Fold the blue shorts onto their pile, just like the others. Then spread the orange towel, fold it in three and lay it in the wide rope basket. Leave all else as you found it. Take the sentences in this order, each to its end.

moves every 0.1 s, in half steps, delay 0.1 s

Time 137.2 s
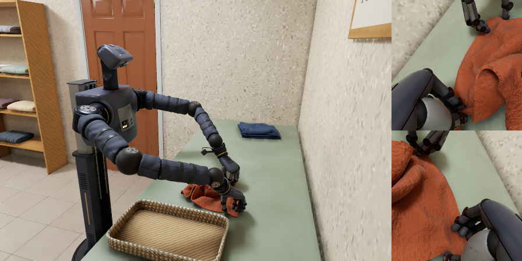C519 R535672485502600502581497558032t515523624i521570626m504569625r488570621l472570609e441604455 L539672537503600496431506572000t515464625i521449626m505449625r488453622l472451609e495601629

Rt500504500i500494500m500495500r500496500l500495500
R500506500t500505500i500493500m500495500r500496500l500495500
R500506500t500505500i500493499m500495500r500496500l500495500
R503506499t500505500i500493499m500495500r500496500l500495500
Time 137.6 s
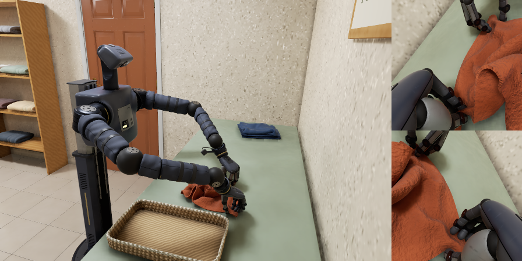C519 R535671486502600502581497558021t515528624i521564626m504564625r488565621l472564609e441604456 L539672537503600496431506572000t515464625i521449626m505449625r488453622l472451609e495601629

R503506499t500505500i500493499m500495500r500496500l500495500
Rt500505500i500495500m500496500r500496500l500495500
R500506500t500505500i500495500m500496500r500496500l501495500
R502506501t500505500i500495500m500496500r500496500l501495500
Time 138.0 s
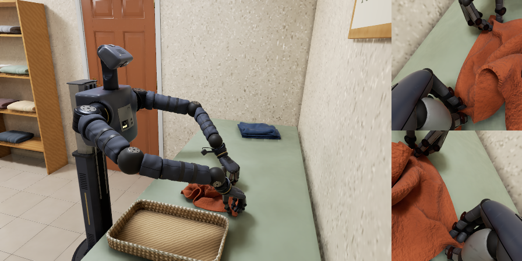C519 R536672486502600502581498558009t515533625i521557625m504558625r488560621l472558609e442604457 L539672537503600496431506572000t515464625i521449626m505449625r488453622l472451609e495601629

Rt500506500i500494500m500495501r500496500l500495500
Rt500507499i500494499m500495500r500496500l500495500
Rt500503499i500493498m500494500r500496500l500495500
Rt500512497m501497498r500492500
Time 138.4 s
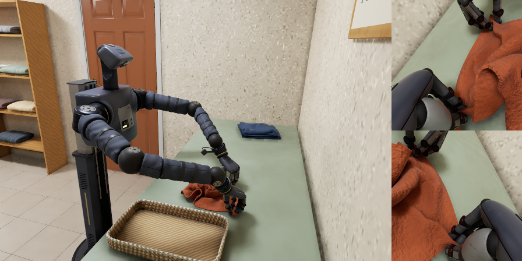C519 R536671486502600501581498558005t515534626i521553626m503555626r488555621l472552609e442604457 L539672537504600496431506572000t515464625i521449626m505449625r488453622l472451609e495601629

Rt502524492i499488496m501494497
Rt503535485i498482492m501492495
Rt504537483i497480491m501490495
hold
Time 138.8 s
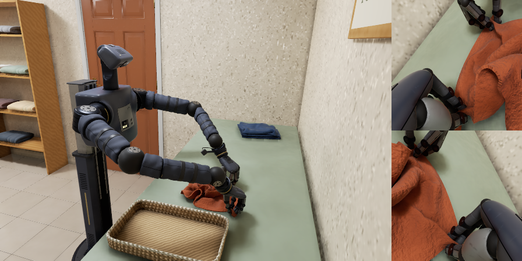C519 R536671486502600501581498558003t515535626i521553626m504553626r488549622l472549609e442604457 L539672537504600496431506572000t515464625i521449626m505449625r488453622l472451609e495601629

Rr500498500
R500508500
hold
hold
R497498501498500499500 L502494501501502498500
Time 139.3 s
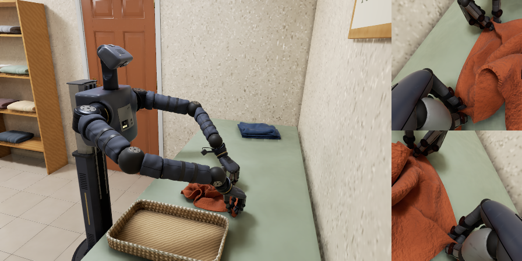C519 R537671486502600501581498558003t516535626i522553626m505553626r488548622l472549609e442604457 L539672537504600496431506572000t515464625i521449626m505449625r488453622l472451609e495601629

R496486502 L501484503501504498500
R497476505499500497500 L502474504501506498500
R498468503498500496500 L502466504500506496500
R497464505498500496500 L502464504500508496500e503472511
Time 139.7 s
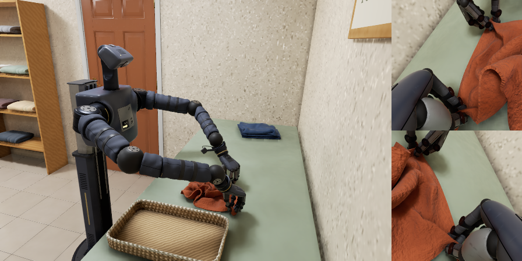C519 R536669487503600500581497558003t516536626i522553626m505554626r488548622l472549609e441602455 L539669537505600496433506574000t515464625i521449626m505448625r488453622l472451609e495600630

R497460505498500496500 L502462504500508496500
R498460503499500495500e492472486 L504460505502508497500
R498456503499500495500 L506456506502508497500
R499454506499500495500 L506454506500510496500
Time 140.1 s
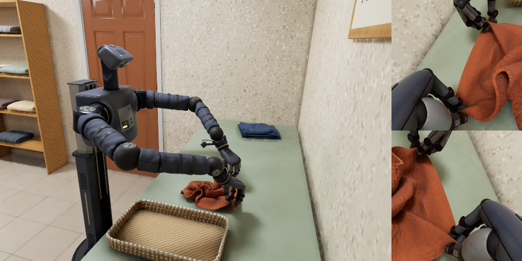C519 R536661488507600499581495558003t516536626i522553626m505554626r488547622l472549609e440597453 L540661538508600496438508578000t516464625i521449626m505448625r488453622l472451609e495594632

R499450506499500495500 L507450504500510496500
R500448507499500495500 L509448505500510496500
R500446507499500495500 L509444505500510496500
R500442507497500494500 L508442507500512493500
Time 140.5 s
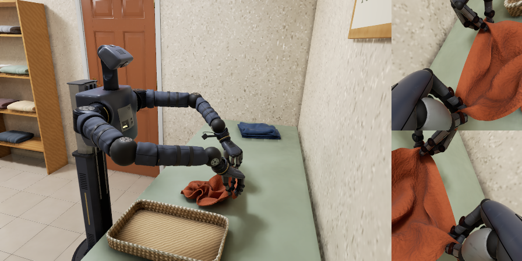C519 R536650489511599497581493558003t516536625i522553626m505554626r488547622l472549609e438592450 L542650539511599496444509582000t516463625i521449626m505448625r488453622l472451609e495589635

R500438507496500491500e493464492 L509440508502514489500e497468512
R502436508495498488500 L513436510501516487500e497464512
R502432508495498485500 L517432507500518484500
R504430509495500485500 L519428507500518484500
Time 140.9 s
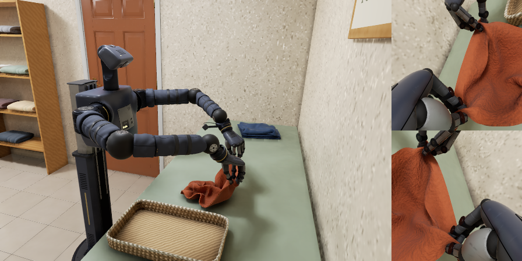C519 R537637490517598495580489559003t516536625i522553626m505554626r488547622l472549609e436585448 L544637541518598495453513587000t516463625i521449626m505448625r488453622l472451609e495582638

R507426508496500484500 L522426506500518484500
R507424508496498484500 L524424507501518482500
R506424510496498484500e490466497 L524424507499518481500
R506424510496498484500 L523424504499518481500
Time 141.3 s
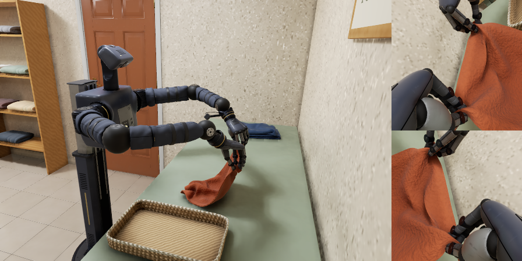C519 R538622492529595491578482560003t516536625i522553626m505554626r488547622l472549609e434579447 L550622542529595493467517593000t516463625i521449626m505448625r488453622l472451609e494578640

R508424509494500483500 L523424504499518481500e498476499
R511426509494500483500 L523428504498512483500
R514428508494500483500 L523428504497504482500
R519430504495500481500 L523430504495500481500
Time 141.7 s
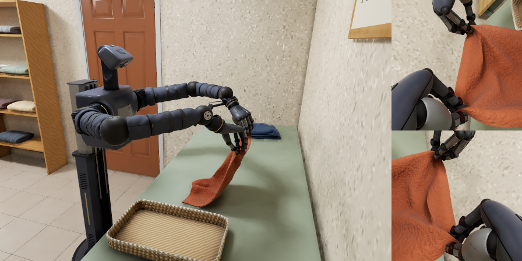C519 R540605494541590488575474561003t516536625i522553627m505554626r488547622l472549609e433572447 L555605543541591488481521596000t516463625i521449626m505448625r488453622l472451609e493573641

R522428501495500481500 L524428502493500480500
R525430501495500481500 L522430501495500481500
R525432501495500481500e507476511 L523432500495500481500e495474497
R526436499494500483500 L522436499494500483500
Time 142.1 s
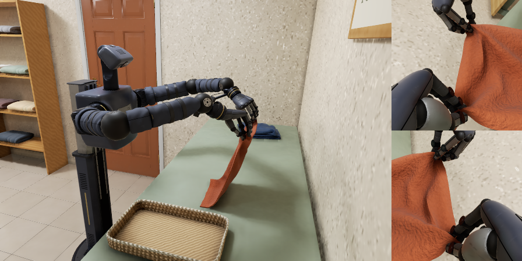C519 R545590494553583484571467562002t516537625i522554627m505555626r488547622l472549609e434569449 L560590543553583484485527595000t516463625i521449626m505448625r488453622l472451609e493570641

R524438498494500483500 L521440500494500483500
R522442499494500483500 L519442499494500483500
R520446498496500484500 L519446499496500484500
R517450498496500486500 L517448498496500486500
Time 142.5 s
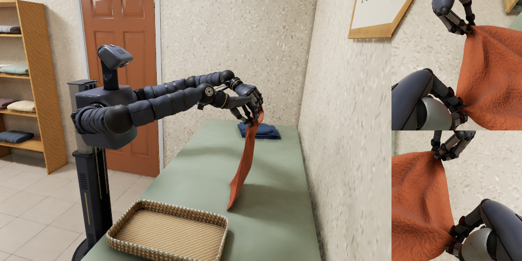C519 R551577494563575481566461564002t516537625i522554627m505555627r488547622l472549609e436565451 L566577543563575481489533594000t516463625i521449626m505448625r488453622l472451609e492566640

R517452498496500486500 L517452498495500488500
R515454497496500486500 L515456497495500488500
R515458497495500488500 L515458497495498488500t503467484
R514462499497500489500e506484510 L514460496497498489500
